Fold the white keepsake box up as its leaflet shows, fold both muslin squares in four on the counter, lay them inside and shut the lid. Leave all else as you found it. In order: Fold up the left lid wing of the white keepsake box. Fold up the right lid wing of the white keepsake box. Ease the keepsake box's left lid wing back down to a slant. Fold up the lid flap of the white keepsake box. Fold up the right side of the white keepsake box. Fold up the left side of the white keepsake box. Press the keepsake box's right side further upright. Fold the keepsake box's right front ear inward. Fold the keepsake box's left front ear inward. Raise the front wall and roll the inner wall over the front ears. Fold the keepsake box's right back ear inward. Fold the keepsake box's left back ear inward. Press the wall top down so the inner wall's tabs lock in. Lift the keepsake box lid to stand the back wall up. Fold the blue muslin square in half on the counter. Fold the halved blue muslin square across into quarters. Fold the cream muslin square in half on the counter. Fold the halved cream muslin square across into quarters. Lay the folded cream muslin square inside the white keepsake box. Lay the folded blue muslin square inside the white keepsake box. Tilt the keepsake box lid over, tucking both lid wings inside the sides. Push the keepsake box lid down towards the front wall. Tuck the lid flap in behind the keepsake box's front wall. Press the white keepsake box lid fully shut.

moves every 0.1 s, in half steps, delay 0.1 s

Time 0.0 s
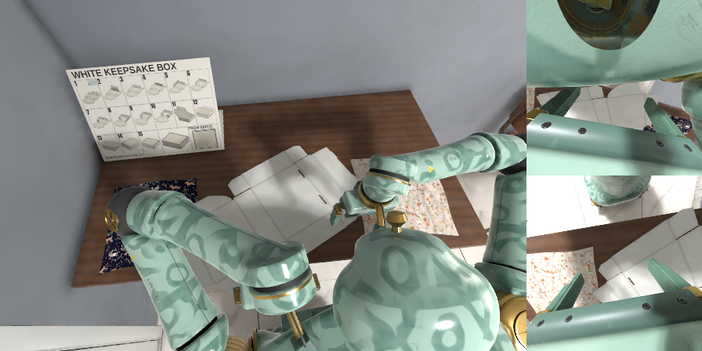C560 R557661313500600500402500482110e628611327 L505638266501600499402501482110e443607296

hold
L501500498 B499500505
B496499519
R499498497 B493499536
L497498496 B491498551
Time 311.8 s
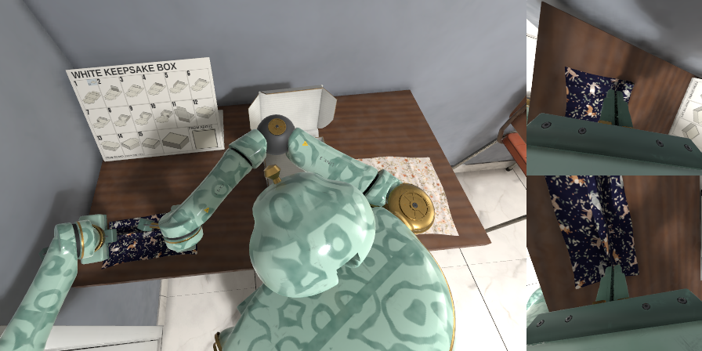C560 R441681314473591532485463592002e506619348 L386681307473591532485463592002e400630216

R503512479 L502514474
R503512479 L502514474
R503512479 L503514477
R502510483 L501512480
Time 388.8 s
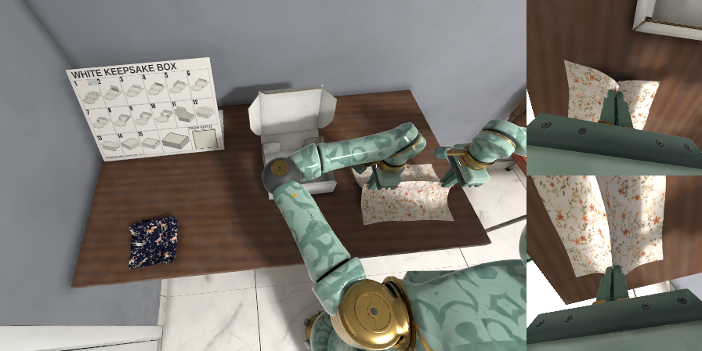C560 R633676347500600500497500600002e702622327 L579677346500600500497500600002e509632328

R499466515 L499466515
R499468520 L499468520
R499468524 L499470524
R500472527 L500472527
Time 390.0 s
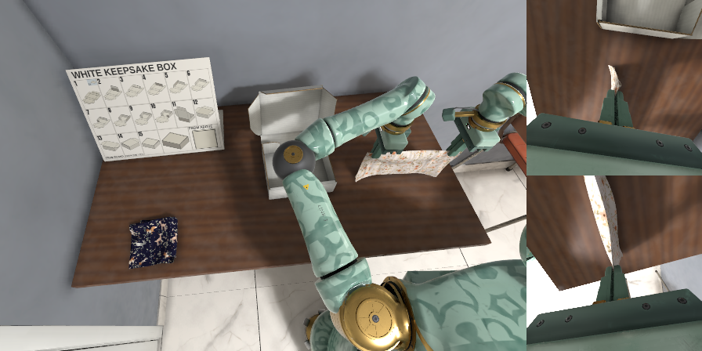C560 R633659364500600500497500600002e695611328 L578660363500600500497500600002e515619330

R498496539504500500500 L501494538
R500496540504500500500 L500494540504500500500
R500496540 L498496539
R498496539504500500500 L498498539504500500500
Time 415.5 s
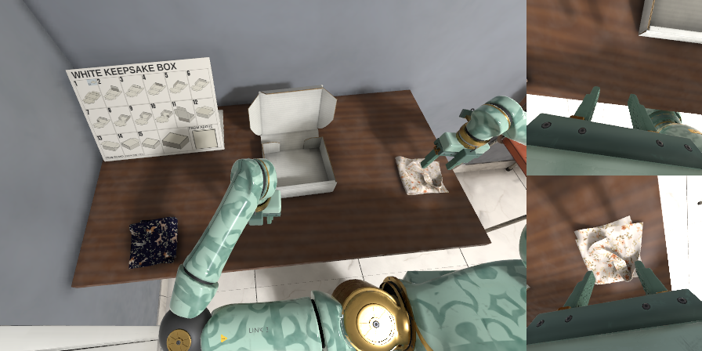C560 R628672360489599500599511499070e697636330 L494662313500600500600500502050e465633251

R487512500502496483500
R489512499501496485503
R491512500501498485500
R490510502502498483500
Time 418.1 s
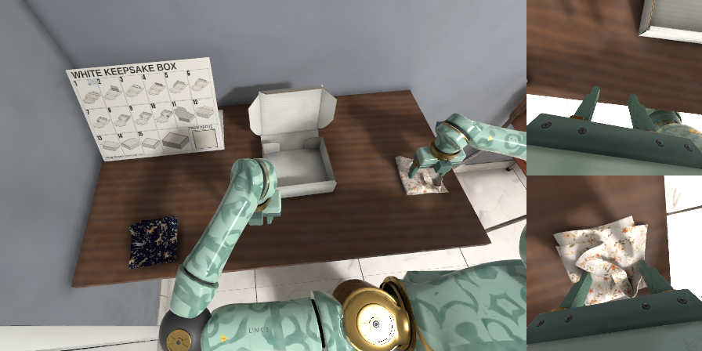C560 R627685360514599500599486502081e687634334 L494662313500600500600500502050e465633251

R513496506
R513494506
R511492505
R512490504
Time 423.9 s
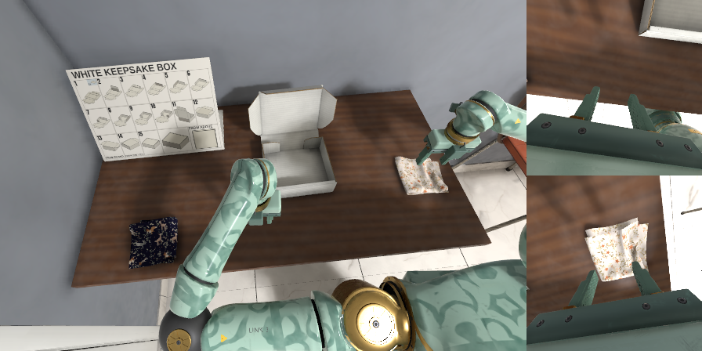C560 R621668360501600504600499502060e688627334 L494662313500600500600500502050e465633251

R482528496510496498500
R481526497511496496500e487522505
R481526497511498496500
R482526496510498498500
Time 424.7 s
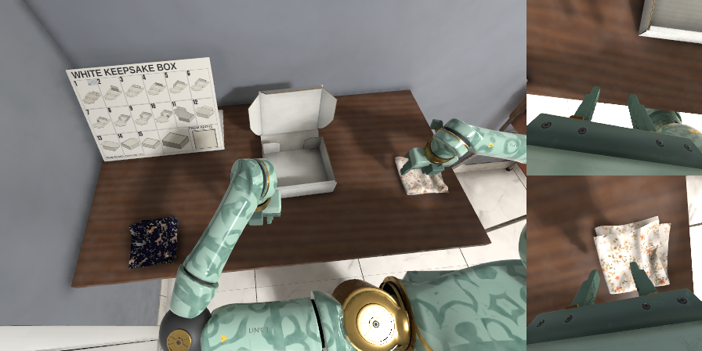C560 R614680359504599517600495505054e682635336 L494662313500600500600500502050e465633251

R495530497
R498526499
R500520500
R500510500
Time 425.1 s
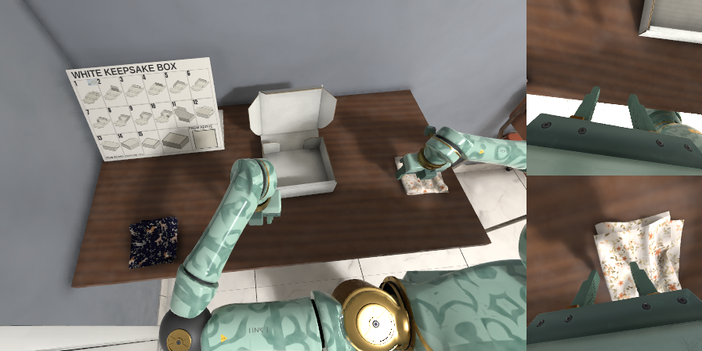C560 R613686359504598517600495505054e681639335 L494662313500600500600500502050e465633251

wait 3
R501500498
hold
R501502498
hold
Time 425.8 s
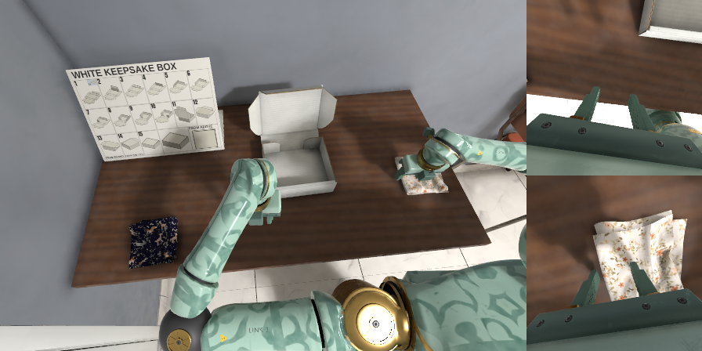C560 R613687359504598517600495505054e681640335 L494662313500600500600500502050e465633251

R500502500
R500502500
R499504497
hold
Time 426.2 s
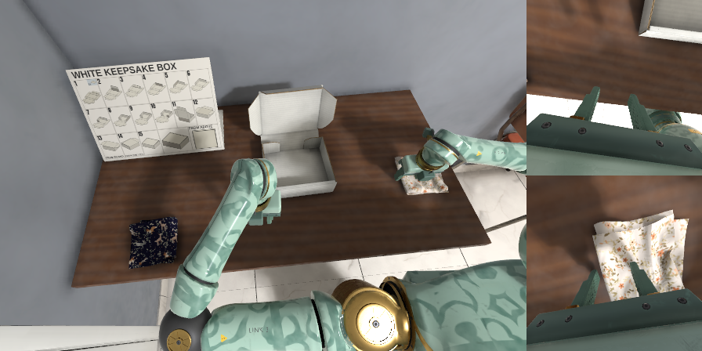C560 R613688359504598517600495505054e681640335 L494662313500600500600500502050e465633251

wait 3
R500500500
R500502500
hold
R501502498
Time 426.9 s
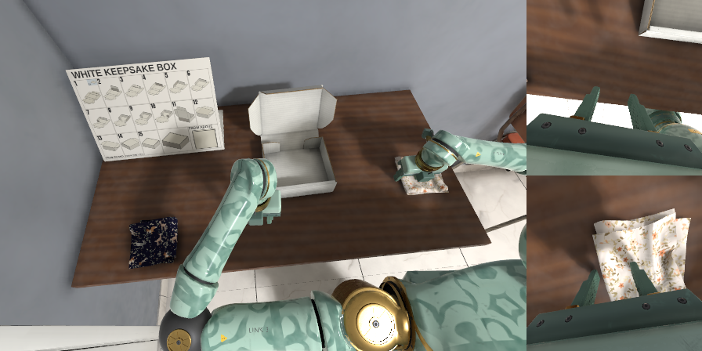C560 R613689359504598517600495505054e681641335 L494662313500600500600500502050e465633251

R501502498
hold
R500502500
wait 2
R503502499
R507502499500500500495e505492498
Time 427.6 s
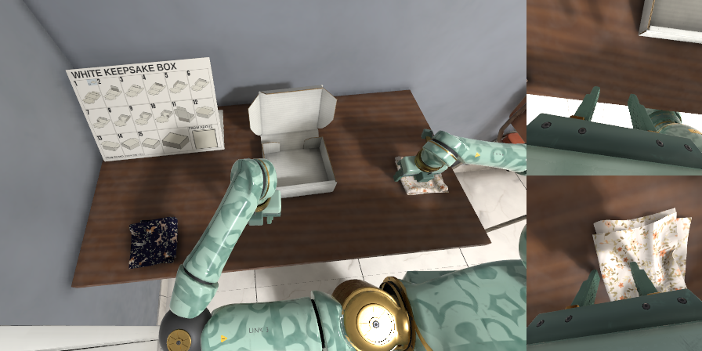C560 R613689359504598517600495505054e681641335 L494662313500600500600500502050e465633251

R509502500 Le499504502
R509502500500500500492
R506502501
R504502500500500500495
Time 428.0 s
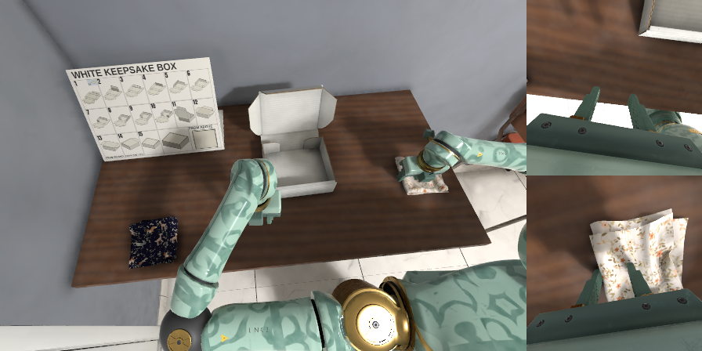C560 R615689359504598517600495505044e683640335 L494662313500600500600500501050e465633251

R507502499
R507502499502500501495
R507502499
R506502501500500500495
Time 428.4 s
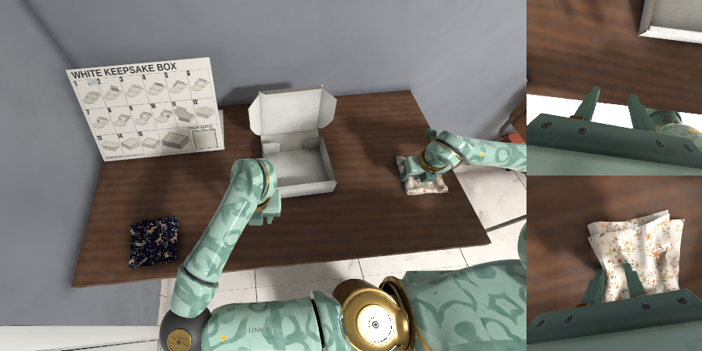C560 R616689359504598518600495505034e684640335 L494662313500600500600500502050e465633251

R506502501
R507502499500500500495
R507502499
R507502499500500500495
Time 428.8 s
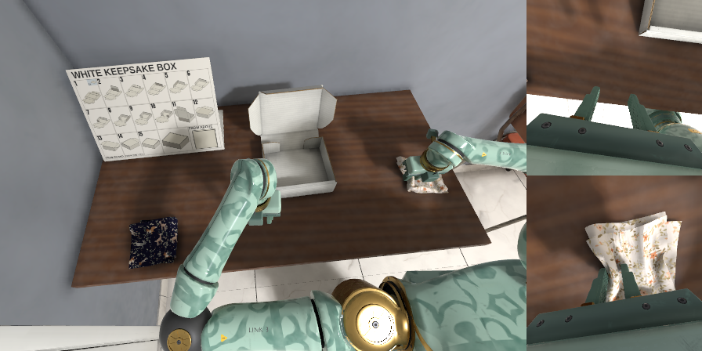C560 R617689359504598518600495505024e685640335 L494662313500600500600500502050e465633251

R507502499
R506502501500500500494
R506502501
R504502500
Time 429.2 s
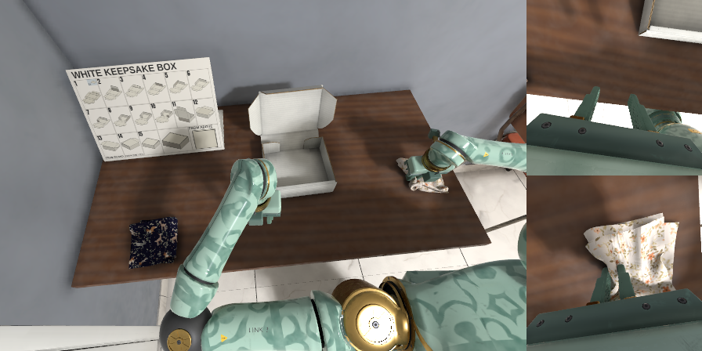C560 R618689360504598518600495505014e686640334 L494662313500600500600500502050e465633251

R504502500
hold
R503502499500500500495
hold
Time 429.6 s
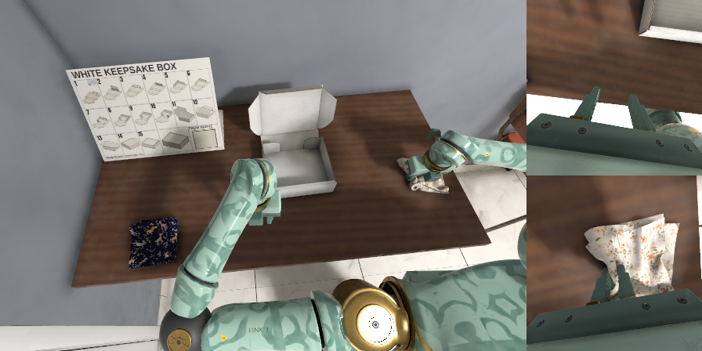C560 R619689360504598518600495505009e687640334 L494662313500600500600500502050e465633251

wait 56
R501494498
R503484499499500502500
R504470500499500502495
R504462500501500503500
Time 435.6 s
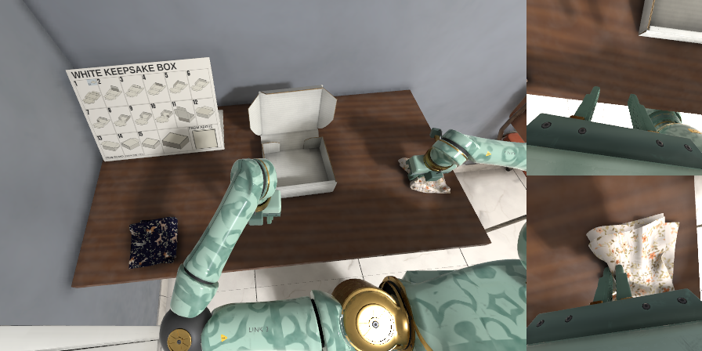C560 R619688360504598517600495505008e687639334 L494662313500600500600500502050e465633251

R502458501501500503500
R504458502498500504500
R504458500
R504458500501498503500
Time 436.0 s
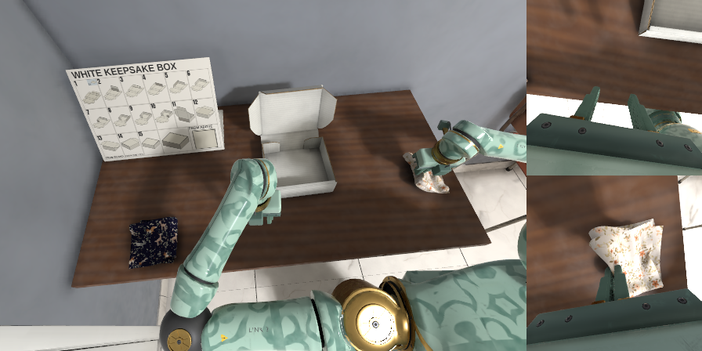C560 R620679360502599517600497506003e688634334 L494662313500600500600500502050e465633251

R503458499
R503460499499500502500
R498460499499500502500
R493460501
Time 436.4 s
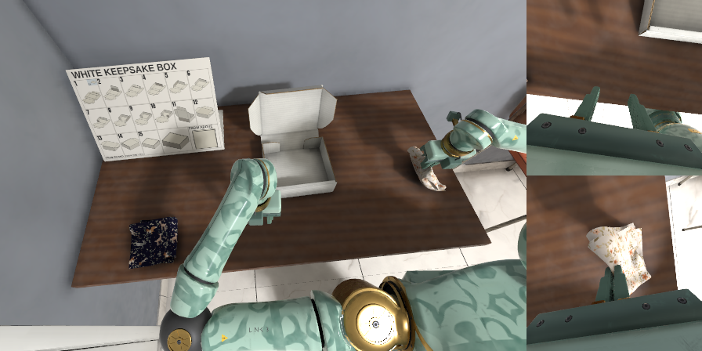C560 R620671360500599517600499506003e689629334 L494662313500600500600500502050e465633251

R487462498
R484464496
R481464497
R479462497
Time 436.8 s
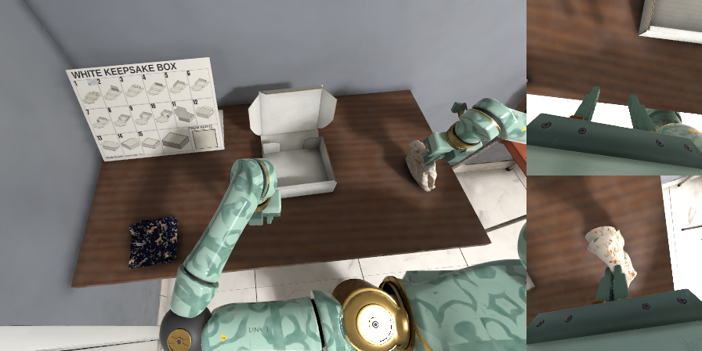C560 R618663360499599517600499506003e687624334 L494662313500600500600500502050e465633251

R479464497
R479464497
R481464497
R482464496
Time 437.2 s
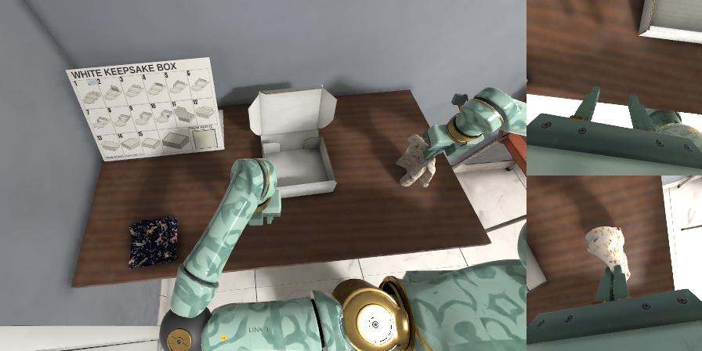C560 R614655359500599517600499507003e682619334 L494662313500600500600500502050e465633251

R484470496
R487480498
R494490499
hold
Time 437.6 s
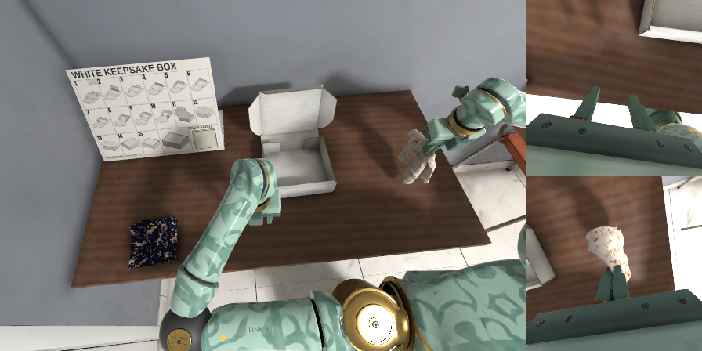C560 R610649359499599517600499507003e678614334 L494662313500600500600500502050e465633251

R501498498
hold
hold
hold
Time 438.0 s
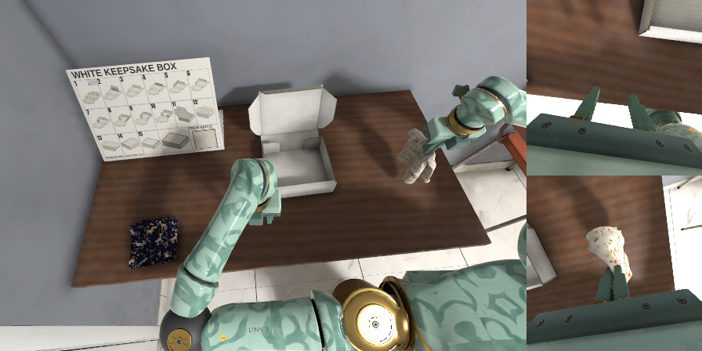C560 R610649359499599517600500507003e678614334 L494662313500600500600500502050e465633251

hold
hold
hold
hold
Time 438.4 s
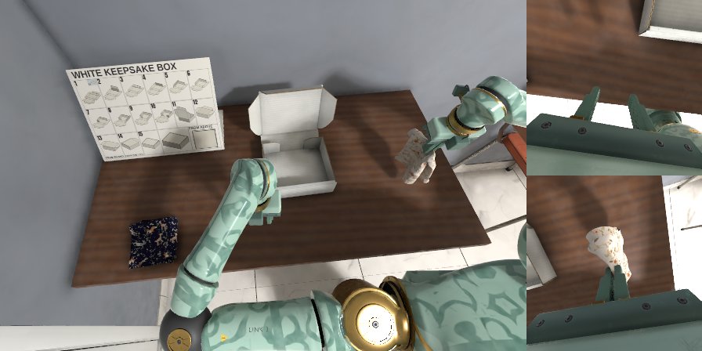C560 R610649359499599517600499507003e678614334 L494662313500600500600500502050e465633251

hold
hold
hold
hold
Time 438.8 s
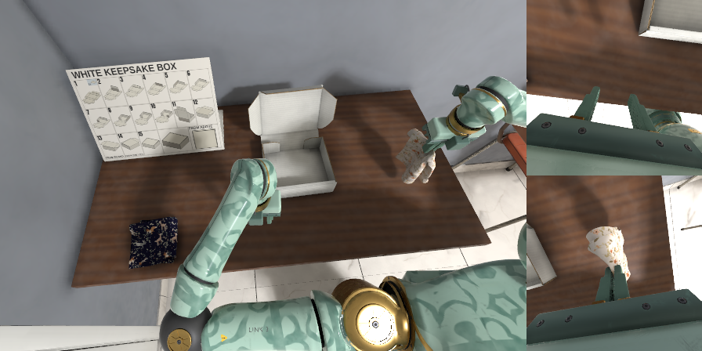C560 R610649359499599517600499507003e678614334 L494662313500600500600500502050e465633251

hold
hold
hold
hold
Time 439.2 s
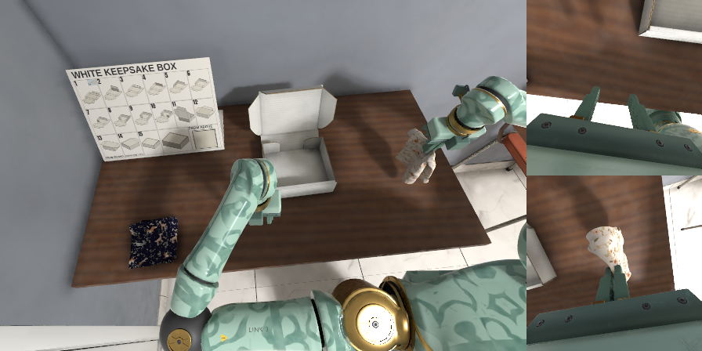C560 R610649359499599517600499507003e678614334 L494662313500600500600500502050e465633251

hold
R498496499
R496492500500502500500
R492486503
R489484504500504500500
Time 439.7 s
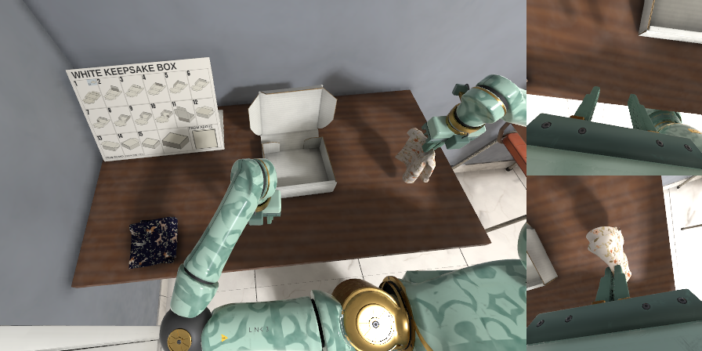C560 R609648359500599517600499506003e678613334 L494662313500600500600500502050e465633251

R487484503
R487484503502504501500
R489482504
R489484504502504501500
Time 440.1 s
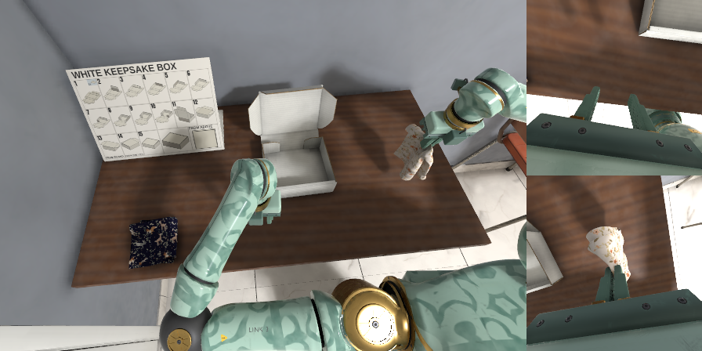C560 R607645360500598517600500503003e675611334 L494662313500600500600500502050e465633251

R490486502
R493490501500502500500
hold
R500498500
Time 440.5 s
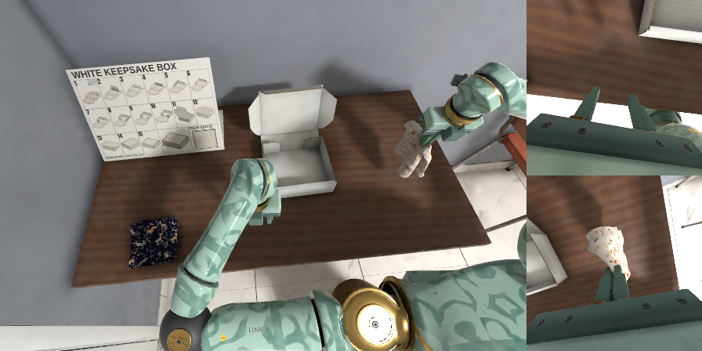C560 R605642360500598517600500502003e672609334 L494662313500600500600500502050e465633251

hold
hold
hold
B500502501
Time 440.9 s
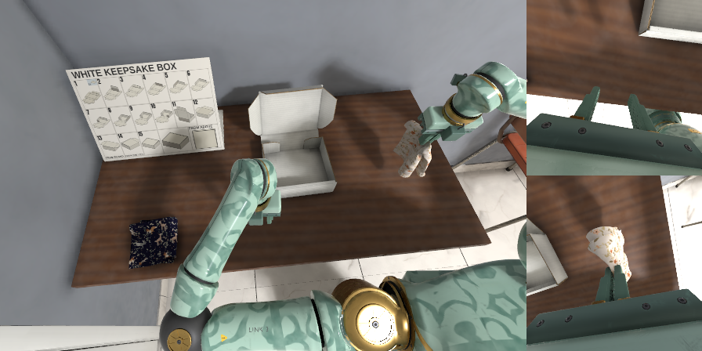C560 R605642360500598517600500502003e672609334 L494662313500600500600500502050e465633251

B503511504
B506525508
B509539513
B511549517
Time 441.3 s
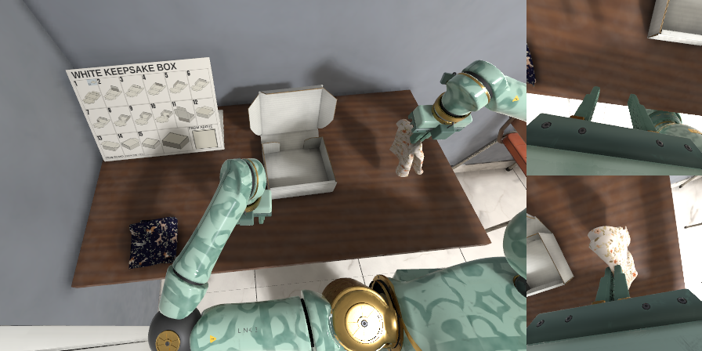C560 R596642362499598517600500503003e666609336 L486662313500600500600500503050e460633251

B513557520
B514560521
B514560520
B513555519
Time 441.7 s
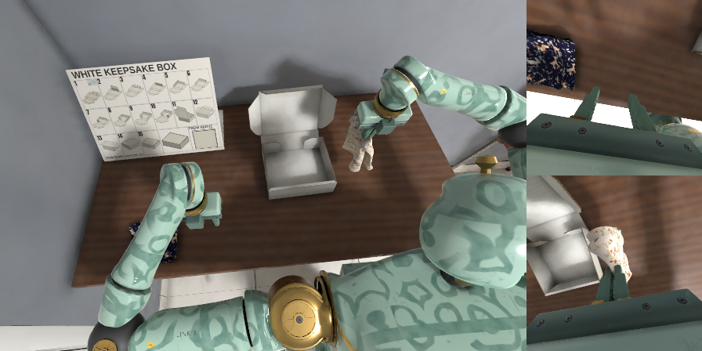C560 R563642366499598517600500509003e636609344 L456662310500600500600500509050e436633247

B511547516
B508536513
B505523508
hold
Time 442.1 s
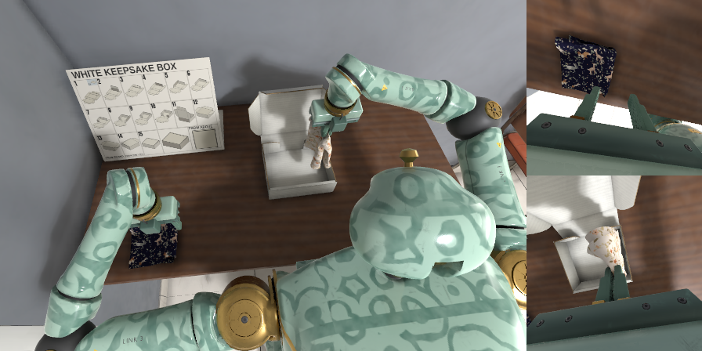C560 R539642368498598517599499513003e611609349 L434663308500600500599500513050e415633243

hold
hold
hold
hold
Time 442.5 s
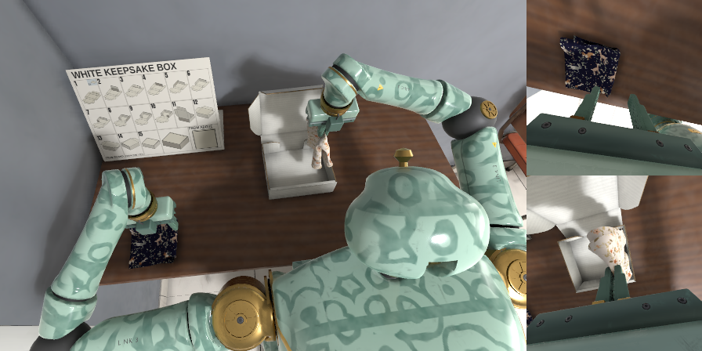C560 R538642368498598517599500513003e608609350 L433662307500600500599500514050e412633243

hold
hold
hold
hold
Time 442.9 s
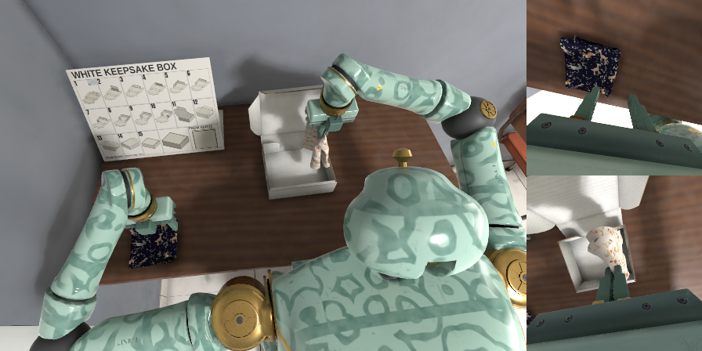C560 R538642368498598517599500513003e608609350 L433662307500600500599500514050e412633243

hold
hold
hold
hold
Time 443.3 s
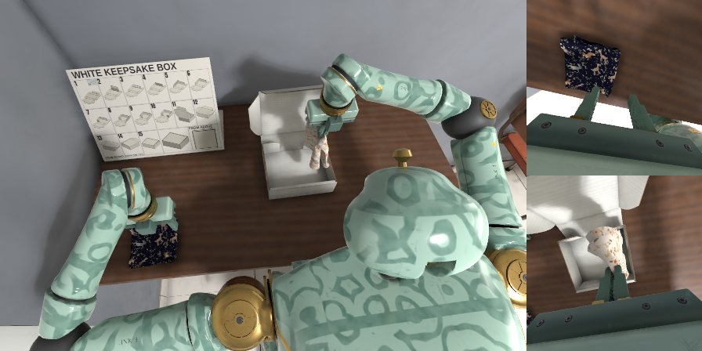C560 R538642368498598517599500513003e608609350 L433662307500600500599500514050e412633243

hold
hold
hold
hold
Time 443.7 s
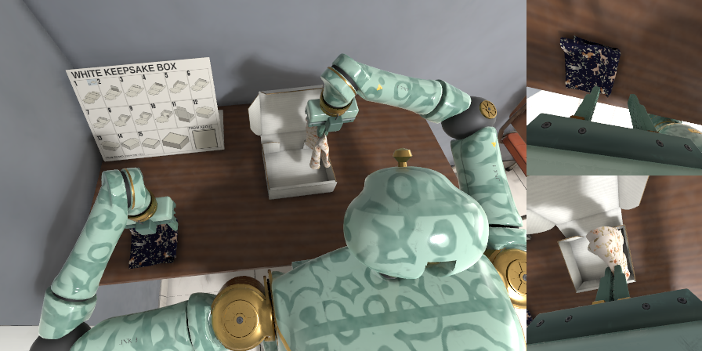C560 R538642368498598517599500513003e608609350 L433662307500600500599500514050e412633243

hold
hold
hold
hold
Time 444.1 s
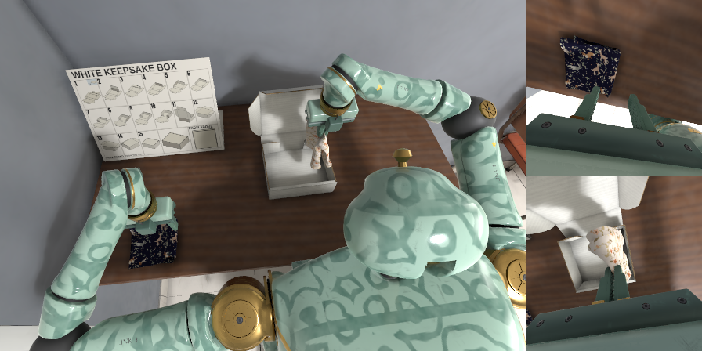C560 R538642368498598517599500513003e608609350 L433662307500600500599500514050e412633243

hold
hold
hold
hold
